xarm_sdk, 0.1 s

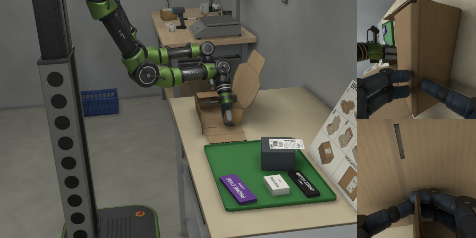R 571 -131 824, 11 2 -99, 6 100 2, 0, tips 0 -9 127, 12 0 128, -12 4 129. L 558 106 894, 3 -89 -46, 9 46 -88, 13, tips 0 15 130, 12 -15 131, -12 -14 130. Base. Camera 210 -1882 1589, 8 92 -38, 99 -11 -5
right.set_servo_cartesian([570.7, -130.5, 824.3, 178.8, 6.0, 176.6])
right.set_gripper_position(0)
right.move_thumb(0.0, -8.6, 126.6)
right.move_index(11.5, 0.2, 127.9)
right.move_middle(-11.5, 3.8, 129.0)
left.set_servo_cartesian([557.8, 106.0, 893.7, -117.7, 5.1, 179.2])
left.set_gripper_position(90)
left.move_thumb(0.0, 15.5, 129.6)
left.move_index(11.5, -15.3, 131.1)
left.move_middle(-11.5, -14.5, 130.4)
base.move(0.0, 0.0, 0.0)

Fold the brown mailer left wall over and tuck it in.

right.set_servo_cartesian([570.1, -131.1, 819.1, 178.7, 5.8, 176.4])
right.move_thumb(0.0, 0.0, 121.4)
right.move_index(11.5, -5.4, 123.8)
right.move_middle(-11.5, -8.0, 122.9)
left.set_servo_cartesian([557.5, 105.9, 892.8, -117.7, 5.2, 179.2])
left.set_gripper_position(84)
left.move_thumb(0.0, 15.7, 130.2)
left.move_index(11.5, -12.3, 129.1)
left.move_middle(-11.5, -14.6, 130.4)
base.move(0.0, -0.1, 0.0)
